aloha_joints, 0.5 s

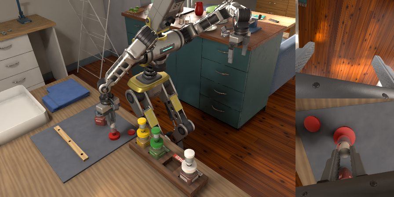R joints 131 8 111 128 66 47 -127, 189 -481 114, 0 0 -100, 15 -99 0, 20. L joints 128 26 -109 77 -57 98 -133, 475 141 332, 0 0 -100, 0 100 0, 110. Torso joints 331. Base. Camera 1089 -933 894, -66 51 -56, 65 76 -8
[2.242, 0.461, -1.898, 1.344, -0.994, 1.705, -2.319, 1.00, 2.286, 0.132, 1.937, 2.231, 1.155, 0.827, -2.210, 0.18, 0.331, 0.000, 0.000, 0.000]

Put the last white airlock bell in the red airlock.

[2.240, 0.454, -1.898, 1.337, -0.994, 1.707, -2.318, 1.00, 2.263, 0.188, 1.998, 2.223, 1.221, 0.765, -2.254, 0.13, 0.331, 0.000, 0.000, 0.000]
